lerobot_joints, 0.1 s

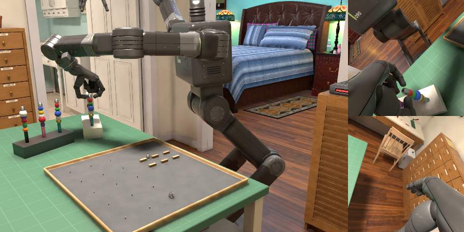R joints 3 128 31 92 120 -77 21, 418 -371 478, 0 0 -100, 100 0 0, 96, tips 15 -12 123, 21 106 124, 4 106 125, -13 107 122, -28 104 102. L joints 98 19 -98 63 128 -106 -121, 475 105 142, 0 0 -100, 98 21 0, 11, tips 17 -28 106, 17 -66 108, 6 -43 72, -10 -40 61, -22 -40 56. Torso joints 258. Base. Camera 479 1350 423, -24 -93 -28, -97 26 -1
{"right_j1.pos": 3.2, "right_j2.pos": 128.4, "right_j3.pos": 31.3, "right_j4.pos": 91.5, "right_j5.pos": 119.8, "right_j6.pos": -77.3, "right_j7.pos": 20.6, "right_grip.pos": 100, "right_thumb_x.pos": 14.9, "right_thumb_y.pos": -12.0, "right_thumb_z.pos": 123.1, "right_index_x.pos": 21.1, "right_index_y.pos": 105.6, "right_index_z.pos": 124.2, "right_middle_x.pos": 3.9, "right_middle_y.pos": 106.3, "right_middle_z.pos": 125.3, "right_ring_x.pos": -12.5, "right_ring_y.pos": 106.7, "right_ring_z.pos": 121.6, "right_little_x.pos": -28.2, "right_little_y.pos": 104.4, "right_little_z.pos": 102.2, "left_j1.pos": 98.1, "left_j2.pos": 18.7, "left_j3.pos": -97.6, "left_j4.pos": 63.0, "left_j5.pos": 127.6, "left_j6.pos": -106.1, "left_j7.pos": -120.7, "left_grip.pos": 12, "left_thumb_x.pos": 17.3, "left_thumb_y.pos": -28.3, "left_thumb_z.pos": 106.1, "left_index_x.pos": 17.5, "left_index_y.pos": -65.6, "left_index_z.pos": 107.9, "left_middle_x.pos": 6.4, "left_middle_y.pos": -43.0, "left_middle_z.pos": 72.3, "left_ring_x.pos": -10.0, "left_ring_y.pos": -40.1, "left_ring_z.pos": 61.3, "left_little_x.pos": -22.1, "left_little_y.pos": -40.0, "left_little_z.pos": 56.4, "t1.pos": 257.9, "forward.pos": 0.0, "left.pos": 0.0, "turn_left.pos": 0.0}

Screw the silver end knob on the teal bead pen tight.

{"right_j1.pos": 3.2, "right_j2.pos": 128.5, "right_j3.pos": 31.3, "right_j4.pos": 91.5, "right_j5.pos": 119.8, "right_j6.pos": -77.3, "right_j7.pos": 20.7, "right_grip.pos": 100, "right_thumb_x.pos": 14.9, "right_thumb_y.pos": -12.0, "right_thumb_z.pos": 123.1, "right_index_x.pos": 21.1, "right_index_y.pos": 105.6, "right_index_z.pos": 124.3, "right_middle_x.pos": 3.9, "right_middle_y.pos": 106.3, "right_middle_z.pos": 125.3, "right_ring_x.pos": -12.6, "right_ring_y.pos": 106.7, "right_ring_z.pos": 121.6, "right_little_x.pos": -28.2, "right_little_y.pos": 104.3, "right_little_z.pos": 102.2, "left_j1.pos": 98.0, "left_j2.pos": 19.4, "left_j3.pos": -97.3, "left_j4.pos": 63.4, "left_j5.pos": 128.1, "left_j6.pos": -105.0, "left_j7.pos": -118.4, "left_grip.pos": 11, "left_thumb_x.pos": 17.5, "left_thumb_y.pos": -28.5, "left_thumb_z.pos": 106.5, "left_index_x.pos": 17.7, "left_index_y.pos": -65.5, "left_index_z.pos": 107.3, "left_middle_x.pos": 6.4, "left_middle_y.pos": -43.2, "left_middle_z.pos": 73.6, "left_ring_x.pos": -10.0, "left_ring_y.pos": -40.6, "left_ring_z.pos": 65.0, "left_little_x.pos": -21.8, "left_little_y.pos": -39.9, "left_little_z.pos": 57.5, "t1.pos": 257.9, "forward.pos": -0.2, "left.pos": 0.2, "turn_left.pos": 0.0}
